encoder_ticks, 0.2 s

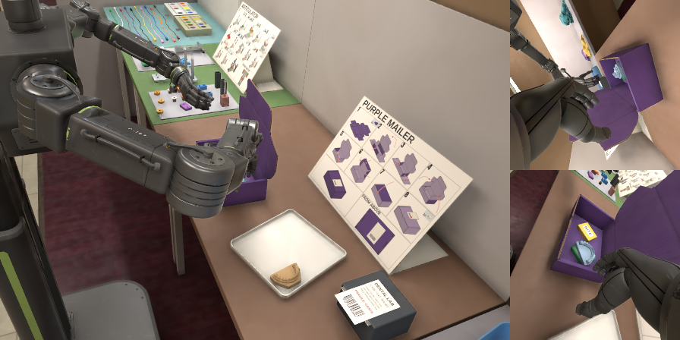R joints 79 52 -99 110 77 -47 -3, 468 -137 121, -5 -14 -99, 46 88 -15, 61, tips 13 2 105, 18 76 105, 3 76 106, -11 77 102, -23 78 91. L joints 56 73 -84 102 -11 36 -6, 497 216 170, 81 -48 -35, 51 86 0, 44, tips 13 -11 105, 18 -67 105, 3 -68 106, -11 -69 103, -23 -69 92. Torso joints 773. Base. Camera 134 -950 807, 34 73 -59, 92 -38 6
2947,2638,922,3300,2928,1509,2018,61,13,2,105,18,76,105,3,76,106,-11,77,102,-23,78,91,2682,2882,1092,3212,1928,2458,1975,44,13,-11,105,18,-67,105,3,-68,106,-11,-69,103,-23,-69,92,773,0,0,2048

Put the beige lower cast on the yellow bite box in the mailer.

2936,2705,944,3229,3152,1463,1663,61,13,2,105,18,77,105,3,76,106,-11,77,102,-24,79,91,2682,2882,1092,3212,1927,2457,1976,44,13,-11,105,18,-67,105,3,-67,106,-11,-69,102,-23,-69,92,773,0,0,2048
